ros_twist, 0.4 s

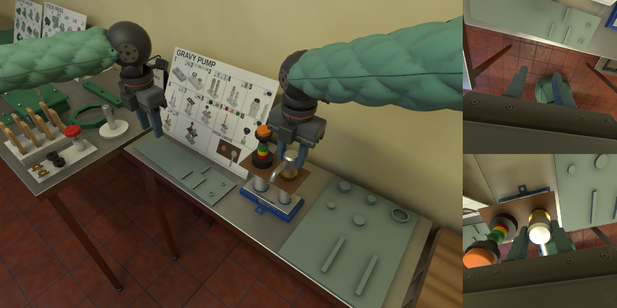R 798 -414 184, 0 0 -100, -51 -86 0, 39. L 829 -68 216, 0 0 -100, -51 -86 -1, 43. Base. Camera 310 -368 637, 72 14 -68, 16 -99 -3

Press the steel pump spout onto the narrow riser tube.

right_twist: {linear: {x: 0.001, y: -0.002, z: -0.011}, angular: {x: 0.00, y: 0.00, z: 0.00}}
right_gripper: {position: 0.029}
left_twist: {linear: {x: 0.000, y: 0.000, z: 0.000}, angular: {x: 0.00, y: 0.00, z: 0.00}}
left_gripper: {position: 0.043}
cmd_vel: {linear: {x: 0.000, y: 0.000}, angular: {z: 0.000}}
